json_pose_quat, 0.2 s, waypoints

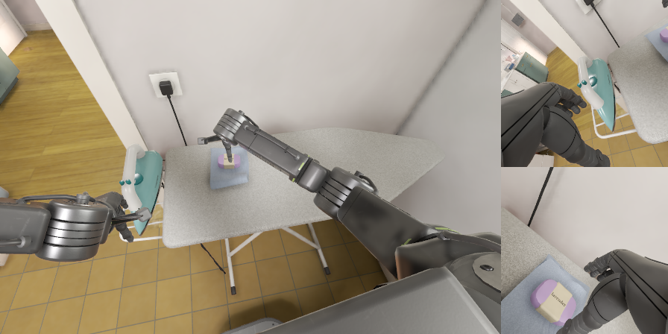R 640 -108 970, 0 0 -100, 98 -19 0, 81, tips 13 -9 104, 18 88 105, 3 88 105, -11 88 102, -23 86 87. L 414 170 1062, 0 0 -100, -98 -20 0, 70, tips 12 2 105, 18 -81 105, 3 -80 106, -11 -81 102, -23 -78 90. Camera 127 -21 1533, 59 -18 -79, -29 -96 0
{"right": {"position": [0.640, -0.108, 0.970], "rotation": [0.001, 0.770, 0.637, 0.000], "gripper": 0.081, "thumb": [0.013, -0.009, 0.104], "index": [0.018, 0.088, 0.105], "middle": [0.003, 0.088, 0.105], "ring": [-0.011, 0.088, 0.102], "little": [-0.023, 0.086, 0.087]}, "left": {"position": [0.414, 0.170, 1.062], "rotation": [0.000, 0.775, -0.633, 0.002], "gripper": 0.070, "thumb": [0.012, 0.002, 0.105], "index": [0.018, -0.081, 0.105], "middle": [0.003, -0.080, 0.106], "ring": [-0.011, -0.081, 0.102], "little": [-0.023, -0.078, 0.090]}}

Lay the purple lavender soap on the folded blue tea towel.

{"right": {"position": [0.610, -0.137, 1.011], "rotation": [0.000, 0.770, 0.638, -0.002], "thumb": [0.013, -0.011, 0.104], "index": [0.018, 0.089, 0.104], "middle": [0.003, 0.089, 0.105], "ring": [-0.011, 0.089, 0.102], "little": [-0.024, 0.088, 0.085]}, "left": {"thumb": [0.013, 0.002, 0.105], "little": [-0.023, -0.081, 0.089]}}
